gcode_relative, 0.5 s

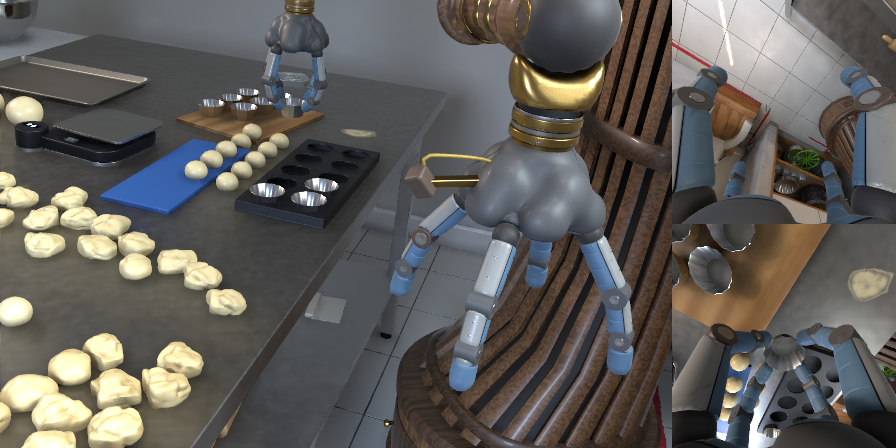R 532 -285 96, 0 0 -100, -55 84 0, 55, tips 0 -38 178, 39 -1 179, 0 37 179, -39 0 178. L 533 677 166, 0 0 -100, 71 -71 0, 195, tips 0 110 179, 110 0 179, 0 -110 179, -110 0 179. Base. Camera 887 1231 543, -27 -86 -42, -96 26 9

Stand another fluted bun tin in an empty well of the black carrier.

T1 G91 G1 X31.6 Y114.1 Z-0.5 A0.1 B-0.4 C-8.3 S40.7
T2 G91 G1 X-0.1 Y0.7 Z-0.4
